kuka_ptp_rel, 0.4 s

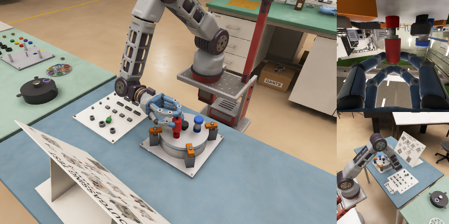R joints 10 44 114 87 92 112, 797 161 164, 11 99 1, -99 11 0, 26, tips 19 -20 146, 18 22 146, -18 6 146, -18 -4 145. Torso joints 421. Base. Camera 1277 475 665, -62 -45 -64, -60 80 2

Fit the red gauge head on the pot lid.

PTP_REL {A1 0.00, A2 0.42, A3 -0.07, A4 -0.01, A5 -0.02, A6 -0.34}
GRIP(9.7)
SET_thumb({thumb_x 0.1, thumb_y 14.8, thumb_z -10.6})
SET_index({index_x 0.0, index_y -18.2, index_z -15.9})
SET_middle({middle_x 0.0, middle_y -17.2, middle_z -18.4})
SET_ring({ring_x 0.0, ring_y 16.9, ring_z -18.5})
